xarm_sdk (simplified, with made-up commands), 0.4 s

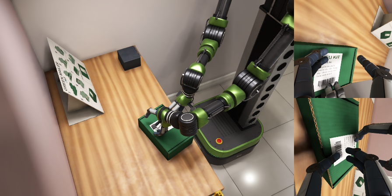R 611 168 97, 72 17 -68, 66 15 74, 13, tips 0 -15 145, 12 15 147, -12 14 147. L 710 176 115, 32 -41 -85, 22 -84 49, 72, tips 0 45 146, 12 -45 147, -12 -44 146. Base. Camera 989 780 1158, -24 -57 -79, -91 41 -1
right.set_servo_cartesian([611.5, 168.4, 96.7, 132.6, -0.2, 103.0])
right.set_gripper_position(86)
right.move_thumb(0.0, -15.4, 145.0)
right.move_index(11.5, 14.7, 146.6)
right.move_middle(-11.5, 14.4, 146.5)
left.set_servo_cartesian([710.0, 176.1, 114.6, 150.0, -10.4, 20.6])
left.set_gripper_position(488)
left.move_thumb(0.0, 45.0, 145.7)
left.move_index(11.5, -44.6, 147.1)
left.move_middle(-11.5, -44.4, 146.3)
base.move(0.0, 0.0, 0.0)

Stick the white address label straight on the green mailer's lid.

right.set_servo_cartesian([608.2, 168.2, 93.9, 132.9, -0.2, 103.0])
right.set_gripper_position(135)
right.move_thumb(0.0, -22.5, 147.1)
right.move_index(11.5, 14.4, 146.7)
right.move_middle(-11.5, 14.6, 147.1)
left.set_servo_cartesian([709.1, 175.4, 105.7, 149.3, -10.3, 20.6])
left.set_gripper_position(554)
left.move_thumb(0.0, 45.5, 145.7)
left.move_index(11.5, -44.7, 147.1)
left.move_middle(-11.5, -63.7, 146.0)
base.move(-0.1, 0.0, 0.0)
